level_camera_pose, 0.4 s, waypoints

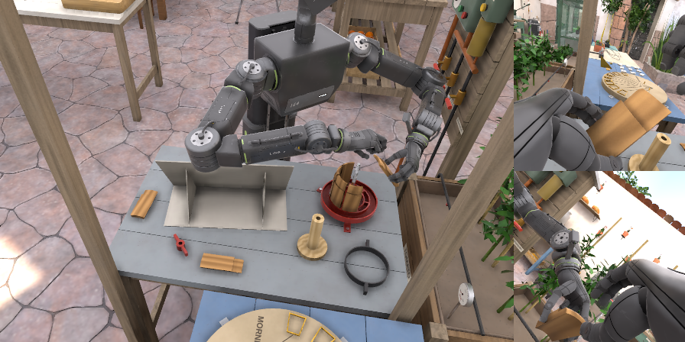R 353 725 846, 60 80 8, 78 -60 18, 29, tips 13 19 104, 20 60 105, 5 60 105, -8 33 56, -18 33 50. L 423 812 856, -78 60 -18, -19 4 98, 42, tips 14 -12 104, 20 -67 105, 5 -67 105, -9 -36 47, -19 -35 43. Base. Camera 1837, 2 69 72, 100 -3 0
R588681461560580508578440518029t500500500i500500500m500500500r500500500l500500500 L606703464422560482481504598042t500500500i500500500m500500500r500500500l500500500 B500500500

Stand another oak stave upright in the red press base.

R596691463561578511577438515029t499500500m500499500 L606703464422560482481504598027t501481497i499510499m500510498
